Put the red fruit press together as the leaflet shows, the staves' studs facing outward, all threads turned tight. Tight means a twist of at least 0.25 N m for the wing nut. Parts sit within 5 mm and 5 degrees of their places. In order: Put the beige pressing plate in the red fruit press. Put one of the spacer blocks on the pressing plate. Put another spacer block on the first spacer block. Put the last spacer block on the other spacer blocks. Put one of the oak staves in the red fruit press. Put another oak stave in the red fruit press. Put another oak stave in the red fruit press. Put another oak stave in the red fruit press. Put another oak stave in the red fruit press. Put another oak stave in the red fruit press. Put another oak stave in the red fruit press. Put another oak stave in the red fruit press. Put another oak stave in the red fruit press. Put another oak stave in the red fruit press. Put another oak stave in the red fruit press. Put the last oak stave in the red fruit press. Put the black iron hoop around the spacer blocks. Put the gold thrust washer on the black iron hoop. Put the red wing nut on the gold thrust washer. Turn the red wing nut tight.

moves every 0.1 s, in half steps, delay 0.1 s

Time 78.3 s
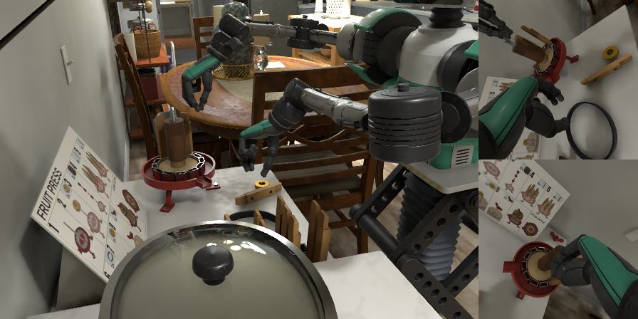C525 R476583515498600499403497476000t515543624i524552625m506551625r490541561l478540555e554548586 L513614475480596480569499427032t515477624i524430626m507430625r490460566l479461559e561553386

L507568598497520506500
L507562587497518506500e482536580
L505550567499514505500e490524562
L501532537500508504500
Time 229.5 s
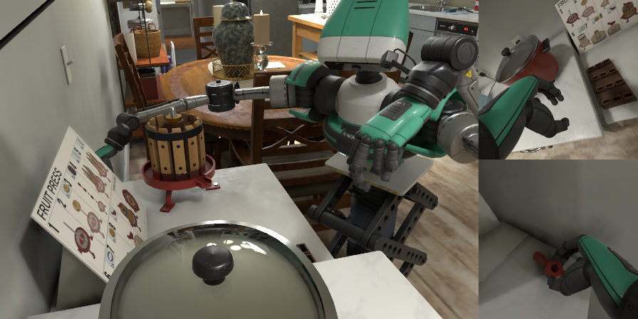C525 R398643511506593463406493467030t515524625i524569626m506568625r490540565l478539560e486597586 L560582399500600500590500544033t515478624i523429626m506429625r490460566l478461559e636595419

Rr500500497l501501497
R502498499t500515496i499492498m500494498r500500497
R502482499r500500497l500500498e499486503
R502458499t500512497i500493499m500494499r500500497l500500498
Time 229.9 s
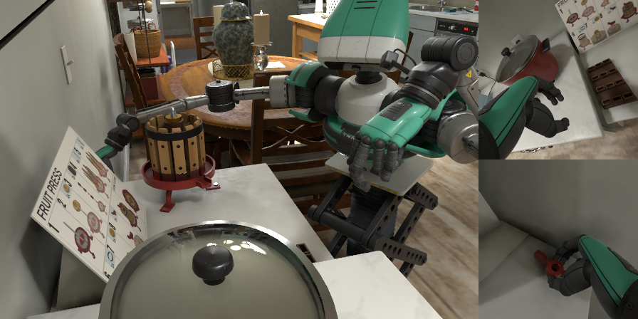C525 R398644510506593463406493467027t516526624i523569625m506568624r490541561l479540556e486597586 L560582399500600500590500544033t515478624i523429626m506429625r490460566l478461559e636595419

R513416499498494501500t501510498m500495499l500500498
R530388496500488500500t502512497m500494499r500501497l500501498
R545376490500486500500t502514496i499492498l500501498
R554380482500484500500t502515496m499493498l500501498e506460518
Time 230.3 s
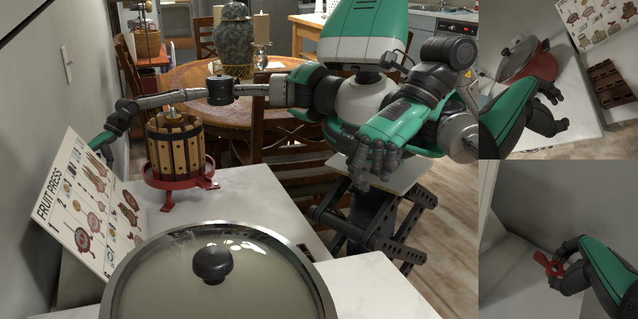C525 R401629510508593463407493463027t514526624i524568625m507568625r490541558l479540553e487591589 L559582399500600500590500544033t515478624i523429626m506429625r490460566l478461559e636595419

R560388467500486500500t502516496i498491498m499492497r499501499e504460507
R564396451500490500500l500501499e503462494
R564414432 Le497500499
R562432424499500498500
